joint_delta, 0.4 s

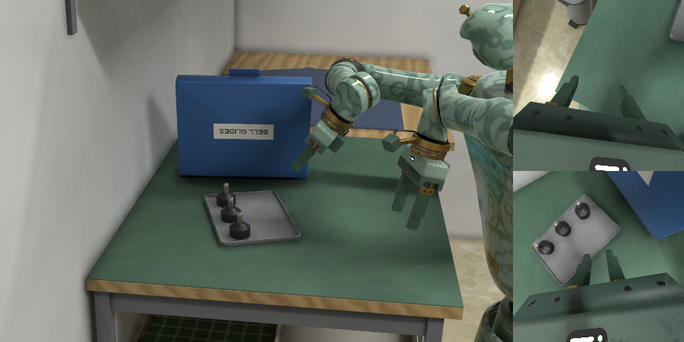R joints 115 30 -82 117 120 -142 -18, 573 -141 119, 51 -26 -82, -44 -90 1, 27. L joints 152 46 -107 139 134 -95 120, 426 170 133, 25 2 -97, 7 -100 0, 70. Torso joints 129. Base. Camera 853 1474 747, -10 -92 -37, -99 11 2

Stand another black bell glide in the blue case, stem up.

R429341553242321565304500 L499501500500499501499500 B500500500
